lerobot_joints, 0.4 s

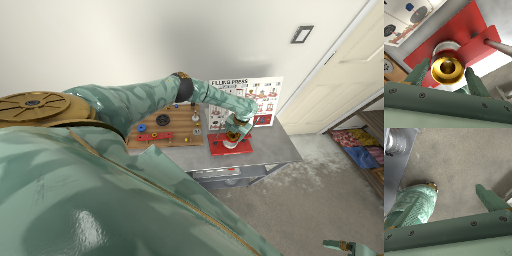R joints 24 65 -53 88 84 -73 41, 351 -449 843, 0 0 -100, 0 -100 0, 110. L joints 72 16 -100 62 101 -80 69, 513 113 897, 0 1 -100, -8 -100 -1, 74. Torso joints 455. Base. Head 40 55. Camera 88 46 1482, 44 37 -82, 64 -77 0
{"right_j1.pos": 24.0, "right_j2.pos": 64.6, "right_j3.pos": -53.3, "right_j4.pos": 88.3, "right_j5.pos": 84.5, "right_j6.pos": -73.1, "right_j7.pos": 41.4, "right_grip.pos": 100, "left_j1.pos": 71.8, "left_j2.pos": 15.6, "left_j3.pos": -100.0, "left_j4.pos": 62.3, "left_j5.pos": 100.6, "left_j6.pos": -79.9, "left_j7.pos": 69.2, "left_grip.pos": 67, "t1.pos": 455.1, "forward.pos": 0.0, "left.pos": 0.0, "turn_left.pos": 0.0, "pan.pos": 39.8, "tilt.pos": 54.7}

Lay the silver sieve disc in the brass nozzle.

{"right_j1.pos": 24.0, "right_j2.pos": 64.6, "right_j3.pos": -53.3, "right_j4.pos": 88.4, "right_j5.pos": 84.5, "right_j6.pos": -73.1, "right_j7.pos": 41.4, "right_grip.pos": 100, "left_j1.pos": 73.5, "left_j2.pos": 16.9, "left_j3.pos": -99.7, "left_j4.pos": 65.1, "left_j5.pos": 101.8, "left_j6.pos": -81.7, "left_j7.pos": 70.9, "left_grip.pos": 67, "t1.pos": 455.2, "forward.pos": 0.0, "left.pos": 0.0, "turn_left.pos": 0.0, "pan.pos": 39.8, "tilt.pos": 54.7}
